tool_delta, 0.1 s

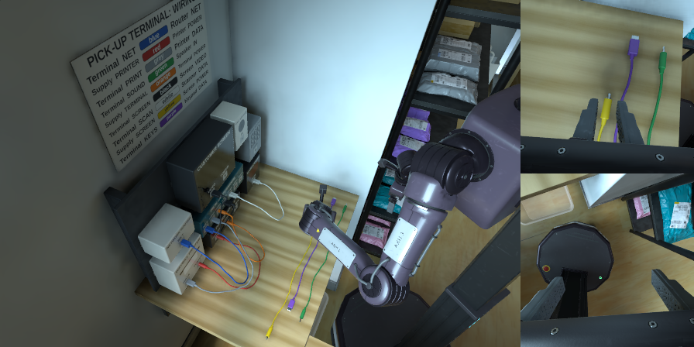R 510 1000 817, 13 99 10, 61 -16 77, 110. L 228 1071 789, 18 82 55, 95 0 -31, 23. Base. Camera 1110, 0 73 69, 100 0 0

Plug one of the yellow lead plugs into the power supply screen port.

R500500500 L494499510500500500500 B500500500
